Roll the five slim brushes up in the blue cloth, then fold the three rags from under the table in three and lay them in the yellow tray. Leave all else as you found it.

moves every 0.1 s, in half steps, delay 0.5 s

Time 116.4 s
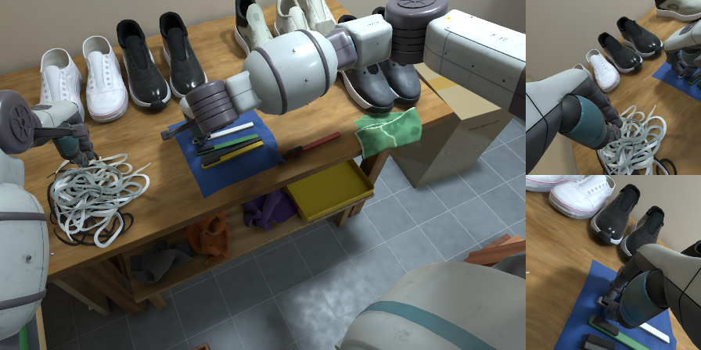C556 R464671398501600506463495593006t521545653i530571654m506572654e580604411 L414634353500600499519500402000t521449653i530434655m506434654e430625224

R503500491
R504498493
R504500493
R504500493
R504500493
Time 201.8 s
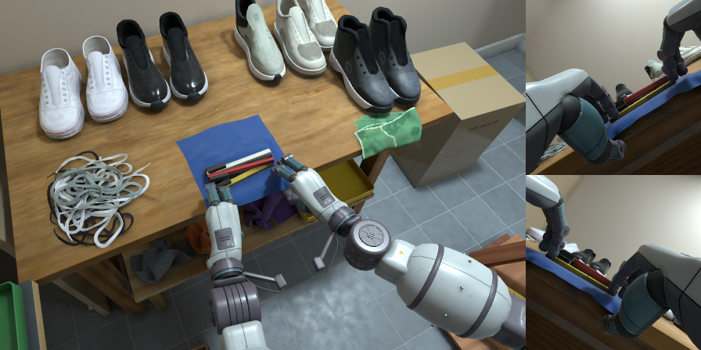C556 R516677367457564563464423553042t521527654i530589655m506589655e645652256 L478678349481565574516576437042t521473653i530411654m506411654e517656182

R500484500 L501486502
R501488502 L499488502
R500492500 L500492500
hold
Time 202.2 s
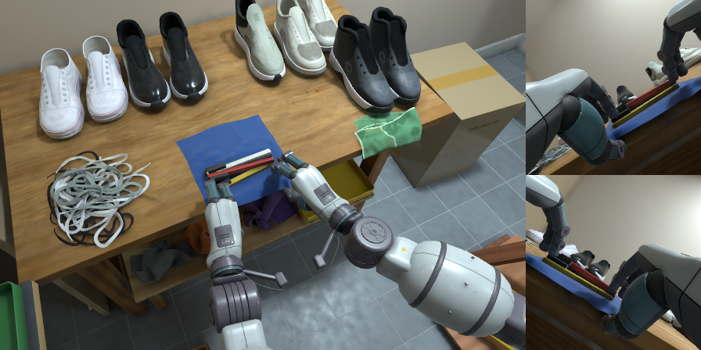C556 R516675367457564563464423553042t521527654i530589655m506589655e646652257 L478675349481565574516576437042t521473653i530411654m506411654e516656181

R498498501
hold
hold
R499498502 L497498505
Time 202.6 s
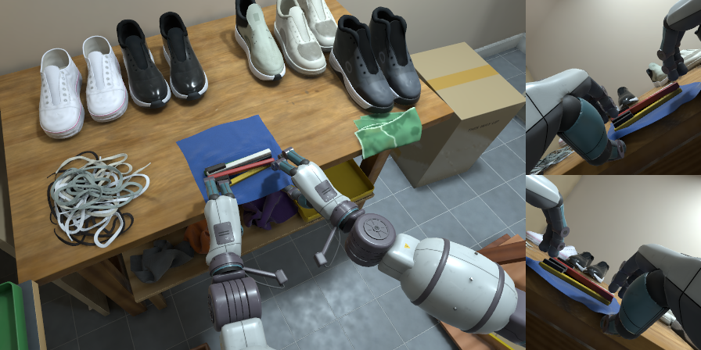C556 R516672367457564563464424553042t521527654i530589655m506589655e648651258 L478672349481565574516576437042t521473653i530411654m506411654e516656181

R499498504 L496498507
R499498504
hold
hold
hold
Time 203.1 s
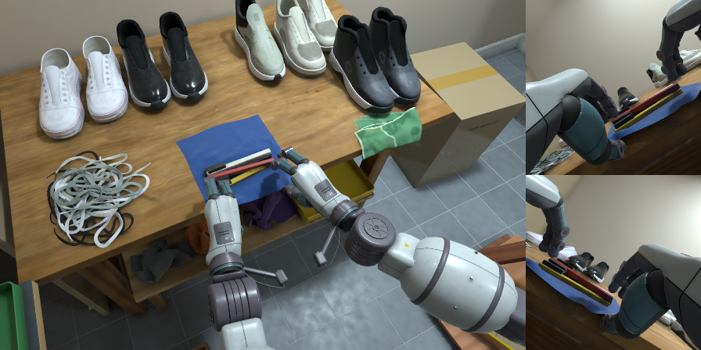C556 R516671367457564563464423553042t521527654i530589655m506589655e647651259 L478672349481565574516576437042t521473653i530411654m506411654e516656181

R499502498t500505500i500496500m500496500 L499500498t501497500i500503500m500504500
R501504498t500506500i500495500m500495500 L501502498t501496500i500504500m500505500
R503504497t500506500i500495500m500495500 L501504496i500504500m500505500
R503502497t500505500i500495500m500495500 L501504496t500497500i500504500m500505500
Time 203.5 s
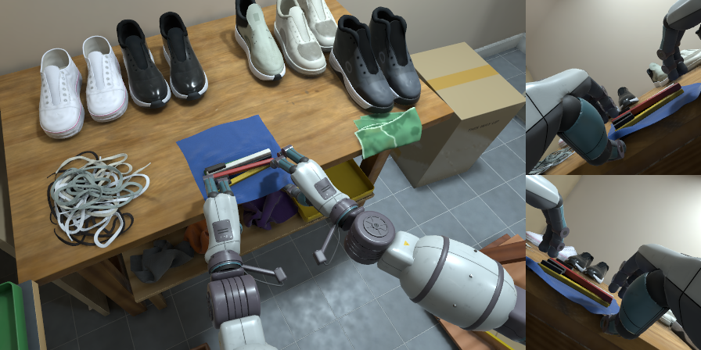C556 R516671368457564563464423553042t521527654i530589655m506589655e647651259 L478672350481565574516576437042t521473653i530411654m506411654e515656182

R503502495t500505500i500495500m500495500 L501502496t500497500i500504500m500505500
Rt500505500i500495500m500495500 L501502496i500504500m500505500
R501504498t500505500i500495500m500495500 L501504496t500497500i500504500m500505500
R501504498t500505500i500495500m500495500 L501504498t500497500i500504500m500505500
R503504495t500505500i500495500m500495500 L501504498t500497500i500504500m500505500
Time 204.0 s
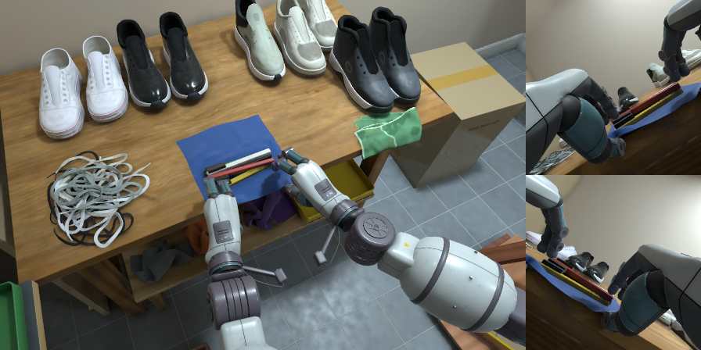C556 R516672367457564563464423553032t521532654i530585655m506585655e647651258 L478673350481565574516576437034t522470653i530415654m506415654e515656182

R503502495t500505500i500494500m500495500 L501502496t500497500i500504500m500505500
R503504497t500505500i500494500m500495500e504498501 L501502496t500496500i500504500m500505500
R503504497t500505500i500494500m500494500 L501502496i500504500m500505500
Rt500506500i500494500m500494500 L501502498t500496500i500504500m500505500
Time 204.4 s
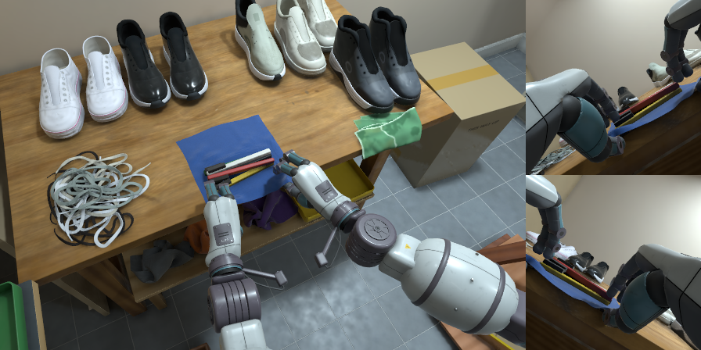C556 R517672367457564563464423553019t521539654i530578655m506578655e648652257 L478673349481565574516576437025t522466653i530420654m506422655e516656181

R501504496t500506500i500494500m500494500 L501504496t499496500i500505500m500505500
R501502498t500506500i500494500m500494500 L501502496t499496500i500505500m500505500
R503502497t500507500i500493499m500494500 L501504496t500496500i500505500m500506500
Rt500507498i500494498m500498499 Lt500496500i500505500m500506500
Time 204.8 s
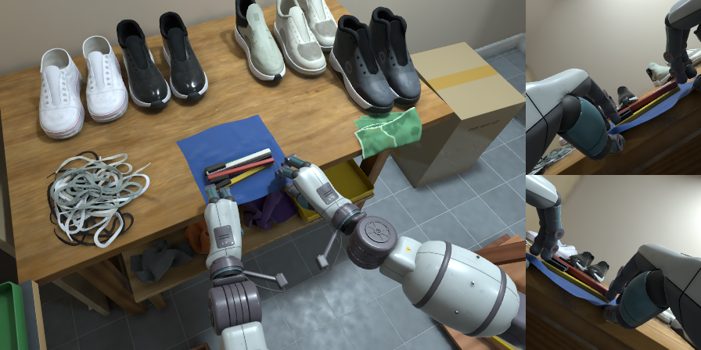C556 R517673366457564563464423553008t522544654i530572655m506572655e648652257 L478674348481565574516576437017t522463653i530424654m506428655e516656180

Rt501514495i499490496m500496497 Lt500495500i500506500
R500500500t502521493i499487495m500493496 Lt500495500i500506499
Rt502523493i499487495 Lt500495500i500506499
Lt500494500
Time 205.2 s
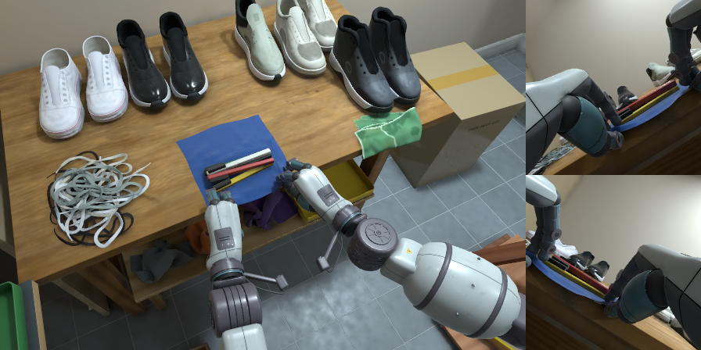C556 R518674365457564563464423553000t521548655i530567656m506565655e649652256 L478674347481565574516576437005t521458653i530430655m506435655e516656179

R500500500 Lt500497499i499503499
Lt501491497i499507497m500503498
Lt501485495i499512496m501505497
Lt502482494i499514495m501506496
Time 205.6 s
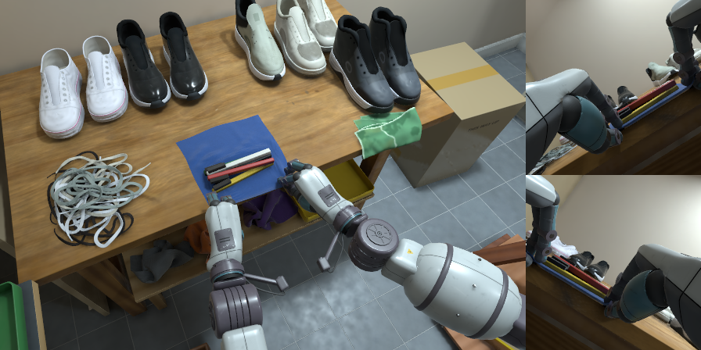C556 R518674365457564563464423553000t520547655i530562655m505562654e649652256 L479675347481565574516576437000t521455654i530435655m506439655e516656179

Lm501505497
hold
hold
R499492502499500498500 L499494502498500501500
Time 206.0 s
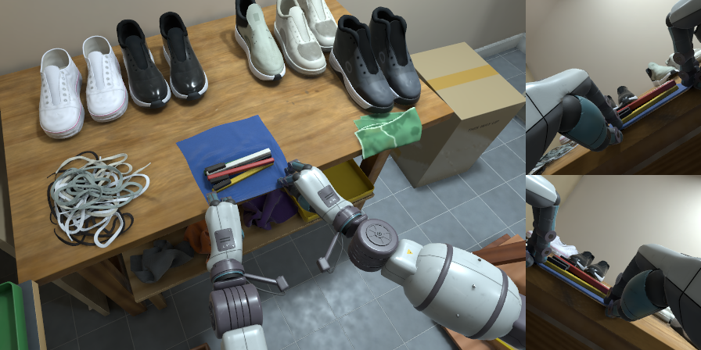C556 R518674365457564563464423553000t519548655i530561654m505563655e649652256 L479675347481565574516576437000t521454654i530435655m506439655e516656179

R497484505497500497500 L497484505494500500500
R497476509493500496500 L496476507491500498500t502484495
R495474512489500493500 L495472510489500497500
R494472514486500489500 L496472514484500496500
R493476517484500488500 L494474516482500495500
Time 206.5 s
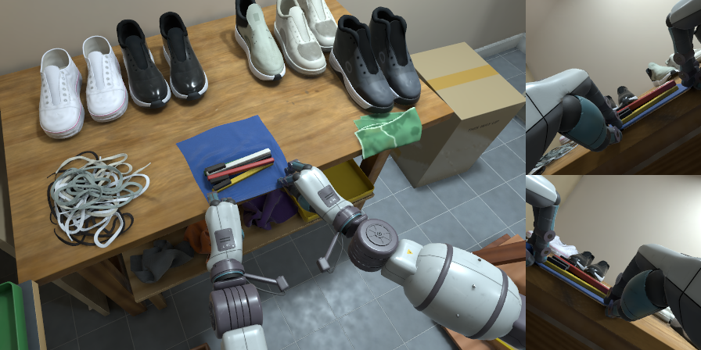C556 R518674365457564563464423553000t519548655i530561654m505563655e649652256 L479675347481565574516576437000t521453653i530435656m506440654e516656179

R491480519484500488500 L493478519479500494500
R489482520482500489500e504464582 L492480521479500494500
R489482520481498487500e499462580 L492482521479500494500e446490535
R491484519481498487500e494466571 L491486519479500494500
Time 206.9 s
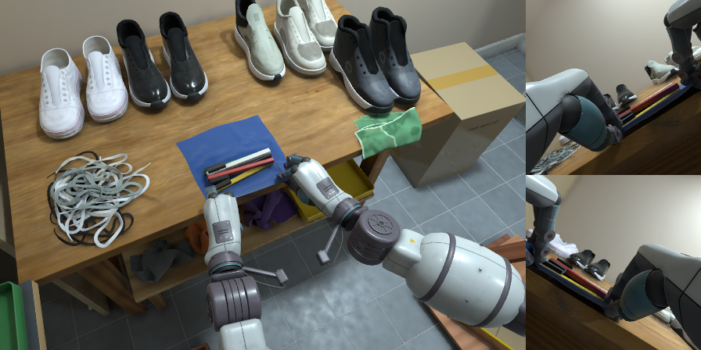C556 R517669366459568560462427557000t519548655i530561654m505563655e651649264 L478671348481569570517572433000t521453653i530435656m506440654e514655181

R490488516481500487500i499490496e489468562 L489488518479500494500
R491490517483500486500 L493490519479502494500
R489488520484500488500 L494488521482502495500
R491492517482500489500 L493492519482500495500
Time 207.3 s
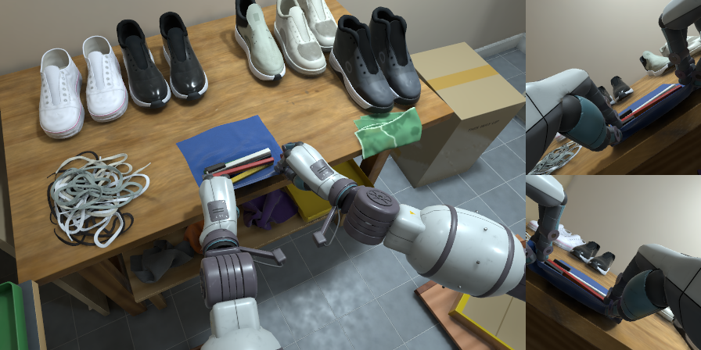C556 R515665370465578552456437565000t519548655i530561654m505563655e653643280 L477666352484579559520561424000t521452653i530435656m506440654e507655187

R491494513484500490500 L494494514484500494500
R495494510489500493500 L495494510489500497500
R497496505 L497498505
hold
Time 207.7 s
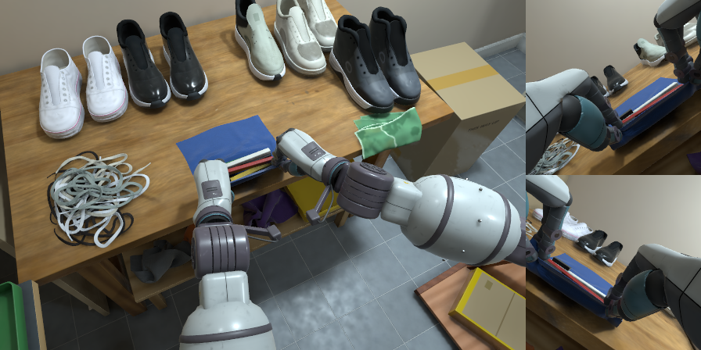C556 R513663373472587541451451572000t519548655i530561654m505563655e651636293 L475664355488587547522549415000t521452653i530435656m506440654e497652196

hold
R497500505497500497500 L499498504495500497500
R495502510492500494500 L495498510489500497500
R493500517487500491500 L493498517484500496500
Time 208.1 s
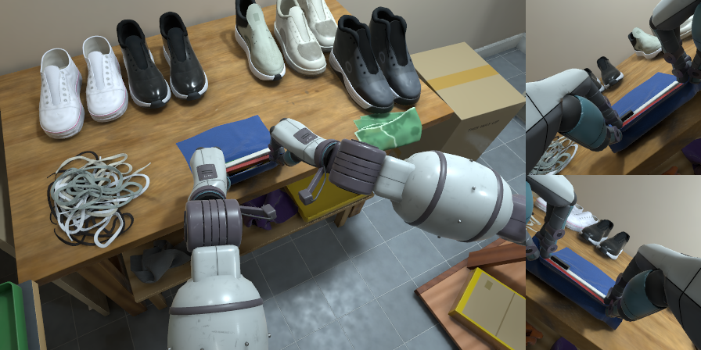C556 R512662376478592531448462576000t519548655i530561654m505563655e647632301 L474663358490592537523538410000t521452653i530435656m506440654e493650203

R491502519484500490500 L491500517482500495500
R489502520484498488500 L491498519480500496500
R489504518483498486500 L491500519479500494500
R491504519483500486500e467474537 L492500521479500494500
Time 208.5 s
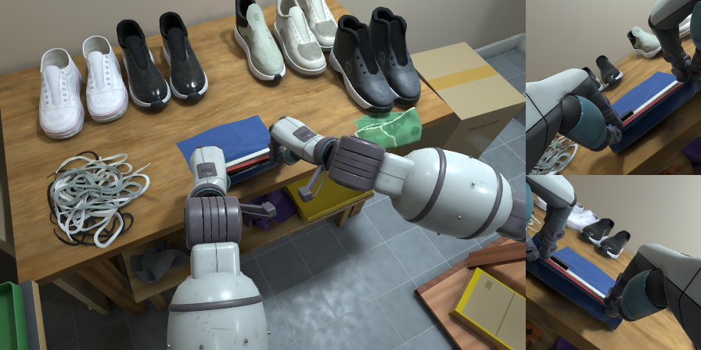C556 R512662376480593529447464577000t519548655i530561654m505563655e645631303 L474663359491594534524535409000t521452653i530435656m506440654e492649207

R491506519482500489500 L491502519480500496500
R490508522482500489500 L492502521480500496500
R489508520484500488500 L492502521482500495500
R493506517486500489500 L492502515484500494500
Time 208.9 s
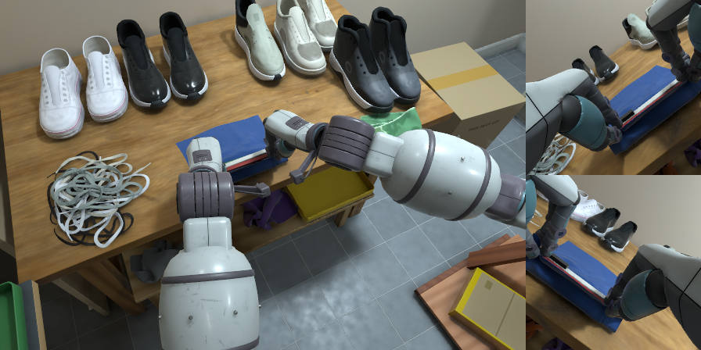C556 R510662380487597519444477580000t519548655i530561654m505563655e639626310 L472663362494598521525522406000t521452653i530435656m506440654e488645217

R495504510491500492500 L494502508489500497500
R497500505 L497498505
L499498502498500501500
L500500500
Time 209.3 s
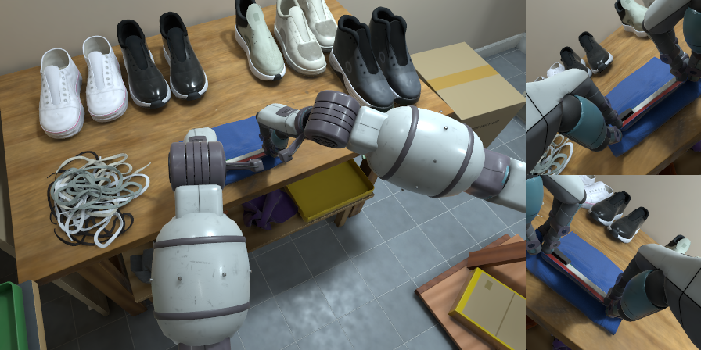C556 R508664383496600506443493582000t519548655i530561654m505563655e632621316 L471663366498600507525507403000t521452653i530435656m506440654e486641228

hold
R500502500498500501500
hold
hold
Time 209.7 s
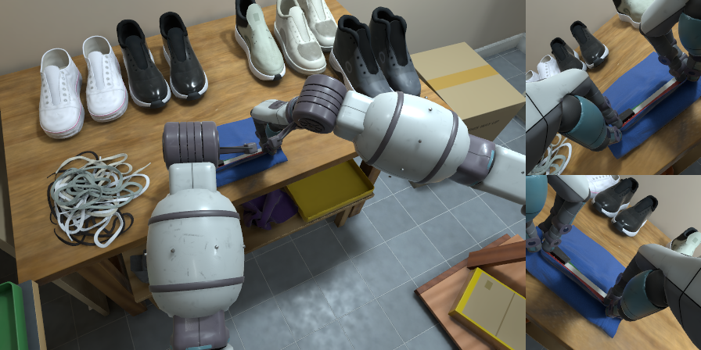C556 R507665385500600500443500582000t519548655i530561654m505563655e629620318 L470664367500600500525500403000t521452653i530435656m506440654e485639232

hold
R502498499502500501500 L499498498502500499500
R501496498 L501496496504500501500
R503492495505500503500 L502494493504500501500
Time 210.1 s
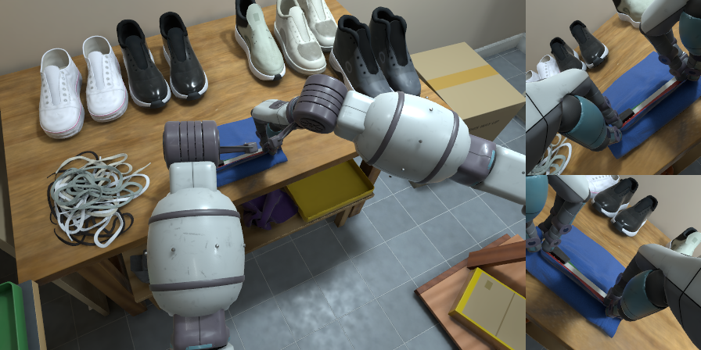C556 R507665385500600500443500582000t519548655i530561654m505563655e629620318 L470664367500600499525500403000t521452653i530435656m506440654e485639232

R504490493505500503500 L504492493504500501500
R506490492505500503500 L503492491507500502500
R504490493505500503500 L503494491507500502500
R504490493506500505500 L502494493507500502500
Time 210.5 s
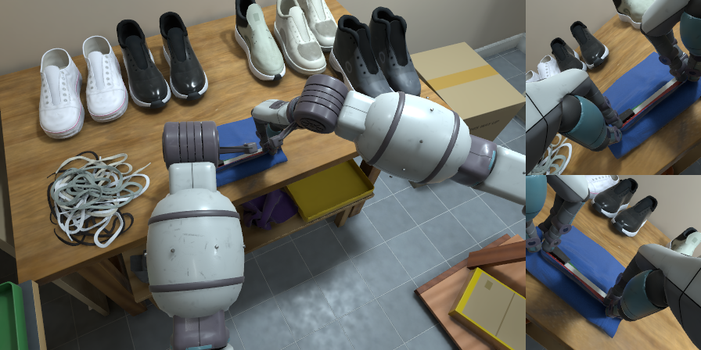C556 R508665385499600501443499582000t519548655i530561654m505563655e629620318 L470664367500600501525501403000t521452653i530435656m506440654e485639231

R504488493506500505500 L503490495
R505490494 L502492493502500501500
R503490495 L503492495
R501488498 L501492498
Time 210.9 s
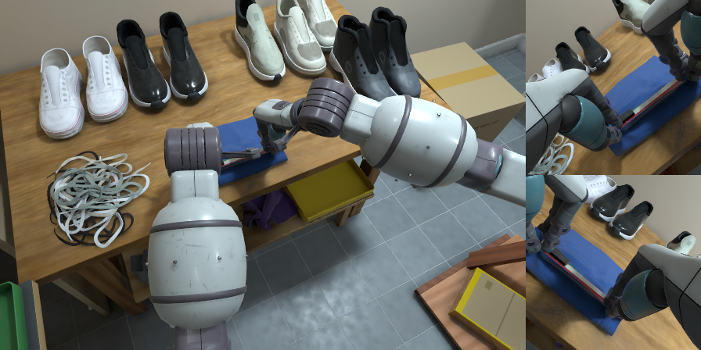C556 R508663384497600504443495582000t519548655i530561654m505563655e631621317 L471662366499600505525505403000t521452653i530435656m506440654e485641229

R501488498 L501490498
R501488498 L499490498
R501488498 L501490498
R501490498 L501490498
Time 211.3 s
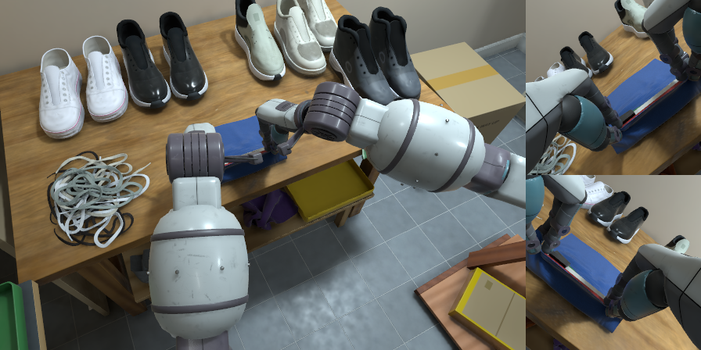C556 R509660382495600507443491582000t519548655i530561654m505563655e634622316 L471660365497600508525509404000t521452653i530435656m506440654e486642226

R502494499
R500498500 L500498500
hold
hold
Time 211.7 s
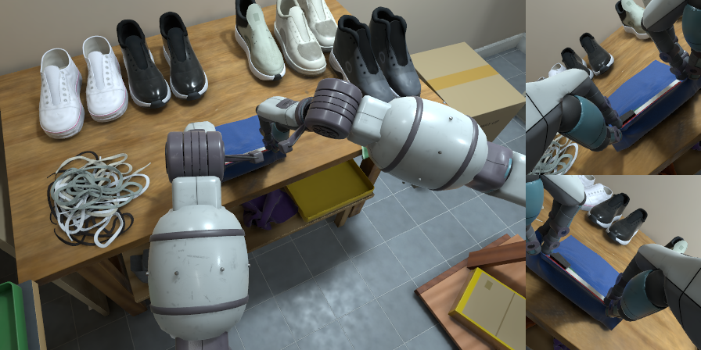C556 R509658382495600507443491582000t519548655i530561654m505563655e634622316 L472658364497600508525508404000t521452653i530435656m506440654e486642226

hold
R500496500 L500498500
R501494502 L499496502
R499492502 L497494503
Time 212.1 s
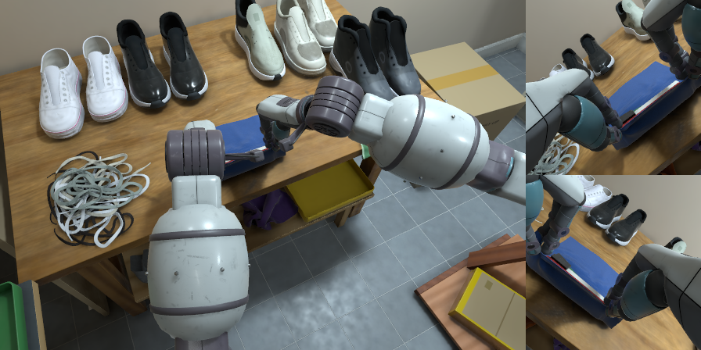C556 R509657381495600507443491582000t519548655i530561654m505563655e635621316 L472657364497600508525508404000t521452653i530435656m506440654e485642226

R499492504 L497492503
R499490504 L497492503
R499488504 L499490504
R499490502e500492508 L499492504
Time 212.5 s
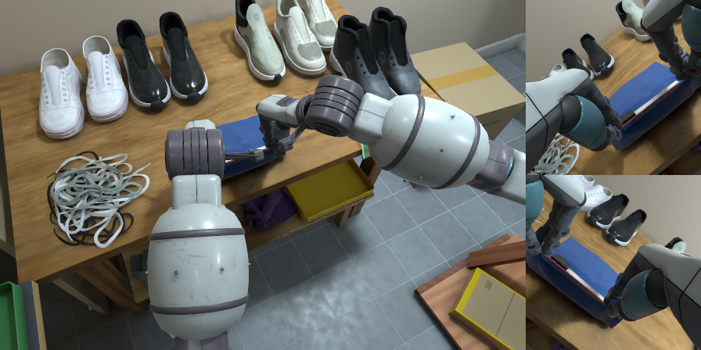C556 R509656381495600507443491582000t519548655i530561654m505563655e634621317 L472657364497600508525508404000t521452653i530435656m506440654e485641226

R499490504e500490508 L497490505
R499490504 L497492505
R499490502 L497490505
R499494502 L499494502
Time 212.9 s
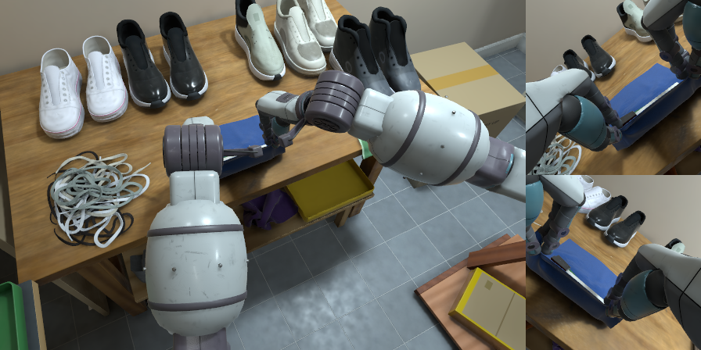C556 R509654382495600507443491582000t519548655i530561654m505563655e634620317 L471655365498600508525508404000t521452653i530435656m506440654e485641227

R499494502 L499496502
hold
hold
hold
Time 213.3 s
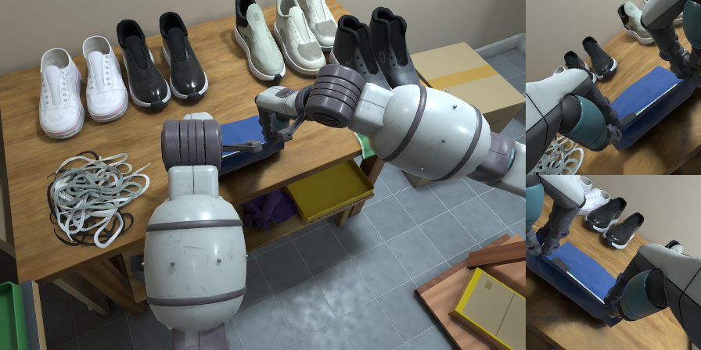C556 R509652383495600507443491582000t519548655i530561654m505563655e634619319 L471653366498600508525508404000t521452653i530435656m506440654e485640229

hold
hold
hold
hold
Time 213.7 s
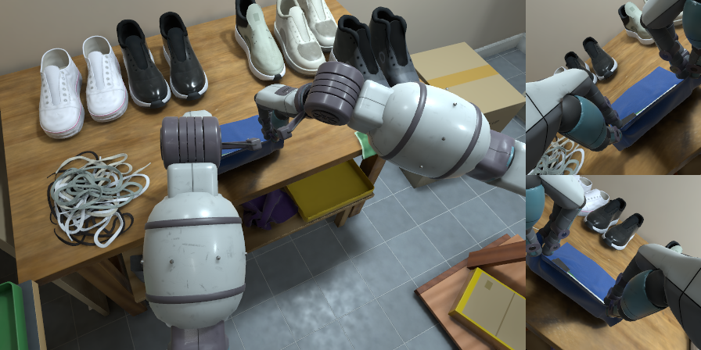C556 R508651383495600507443491582000t519548655i530561654m505563655e633619319 L471653366498600508525508404000t521452653i530435656m506440654e484640229

hold
hold
hold
hold
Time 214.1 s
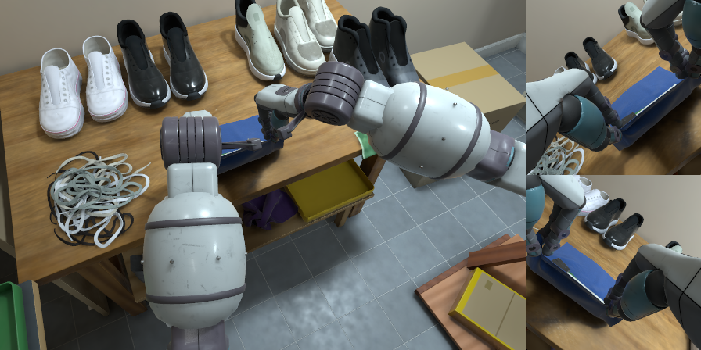C556 R508651383495600507443491582000t519548655i530561654m505563655e633619319 L471653366497600508525508404000t521452653i530435656m506440654e484640229

hold
hold
hold
hold
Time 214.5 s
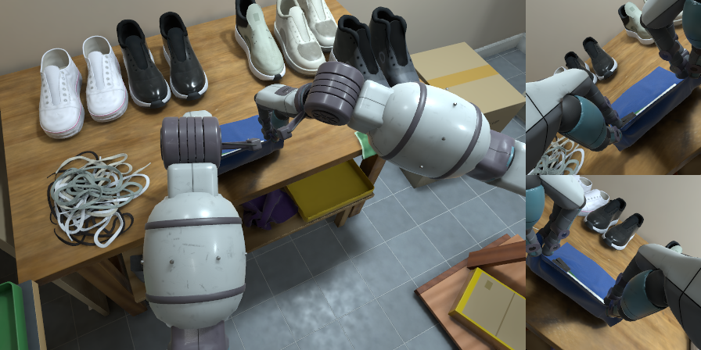C556 R508651383495600507443491582000t519548655i530561654m505563655e633619319 L471653366497600508525508404000t521452653i530435656m506440654e484640229

hold
hold
hold
hold
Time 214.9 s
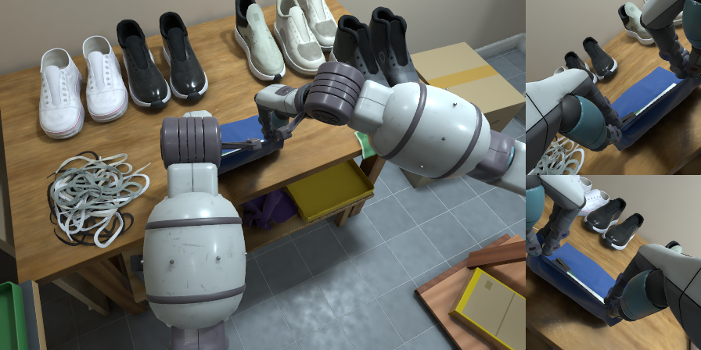C556 R508651383495600507443491582000t519548655i530561654m505563655e633619319 L471653366497600508525508404000t521452653i530435656m506440654e484640229

hold
hold
hold
hold
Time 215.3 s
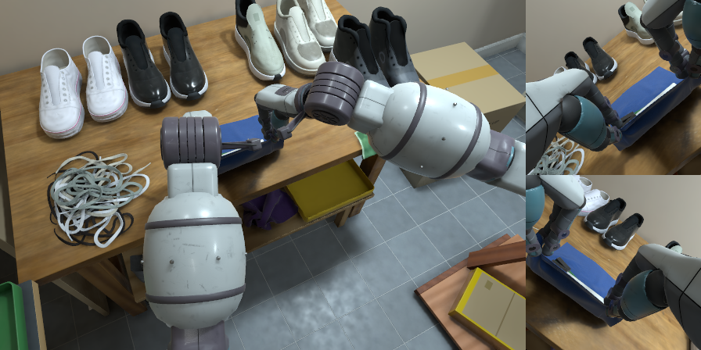C556 R508651383495600507443491582000t519548655i530561654m505563655e633619319 L471653366497600508525508404000t521452653i530435656m506440654e484640229

R497502505 L497500503
R497504509 L496502507
R494506514498500499500 L494504514498500499500
R491506519 L493506517
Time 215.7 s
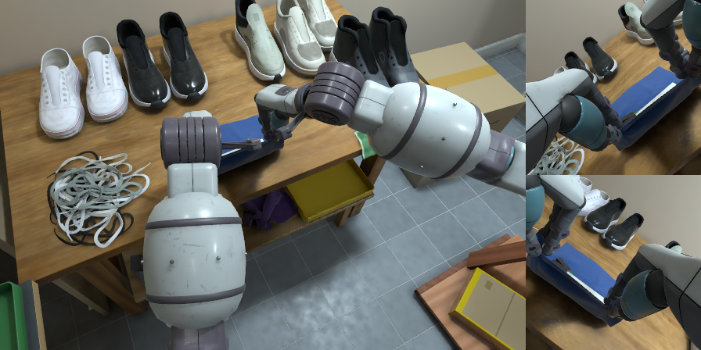C556 R508651383495600507443491582000t519548655i530561654m505563655e633619319 L471653366497600508525508404000t521452653i530435656m506440654e484640229

R490508522498500499500 L491504519498500499500
R491510519498500499500 L491506517498500499500
R491510517497500497500 L491508517496500499500e484486517
R491512517 L493510517e477482513
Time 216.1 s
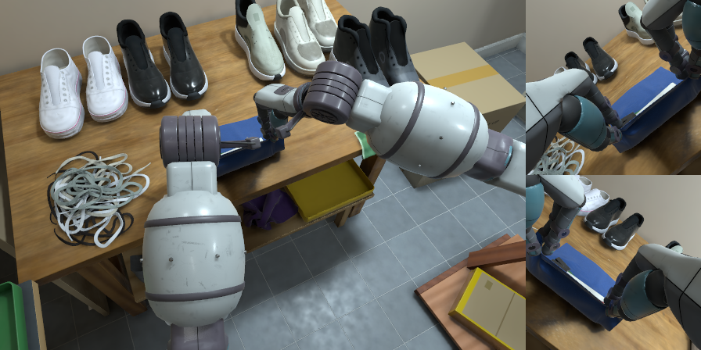C556 R508652384495600507443492582000t519548655i530561654m505563655e633618319 L470653367498600508525508404000t521452653i530435656m506440654e484639230

R491514517498500499500 L491508517498500501500e474482512
R493514517497500497500 L492512515496500499500e479482513
R494516514497500497500 L492512515e486486515
R494516514498500499500 L494512514496500499500
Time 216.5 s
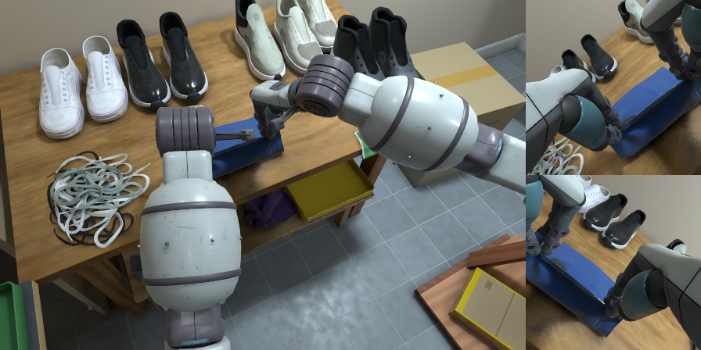C556 R506654389497600504443495582000t519548655i530561654m505563655e628617321 L469655372499600505525505403000t521452653i530435656m506440654e483637235

R495520512498500499500 L493514512495500497500
R493518512498500499500 L493512512
R494518514 L493514512
R495518512 L495518512
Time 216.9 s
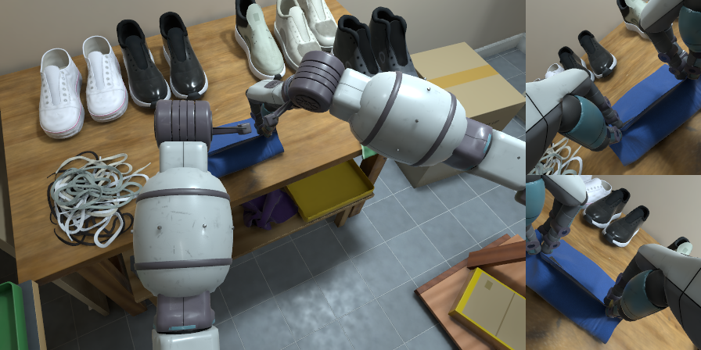C556 R504657393499600502443498582000t519548655i530561654m505563655e624616322 L467657375499600502525502403000t521452653i530435656m506440654e478633238

R497520509 L495516512
R496520507 L495514510
R498516507 L496512507
R497510505 L497508505
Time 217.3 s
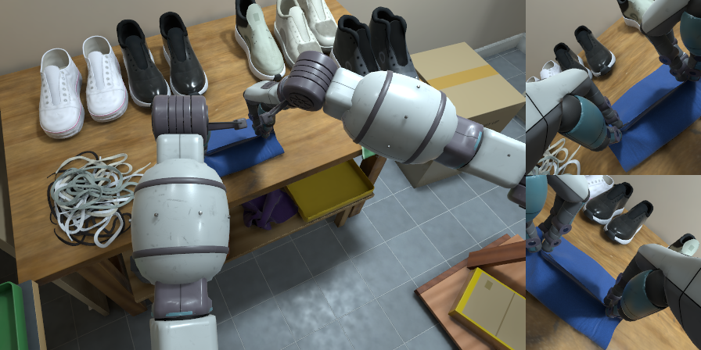C556 R503660395500600500443500582000t519548655i530561654m505563655e622615322 L466660377500600500525500403000t521452653i530435656m506440654e478631241

L499504502
R500502500
hold
hold
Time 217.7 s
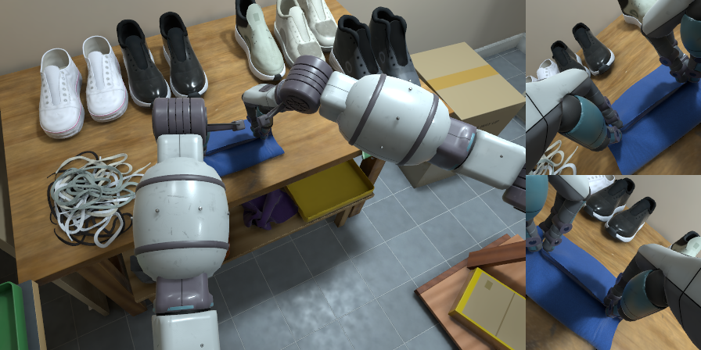C556 R502665397499600500443500582000t519548655i530561654m505563655e619616322 L465663380500600500525500403000t521452653i530435656m506440654e479631242

R501498498 L499500498
R503498495 L502500493
R506496492 L503498491
R507496489 L505496488
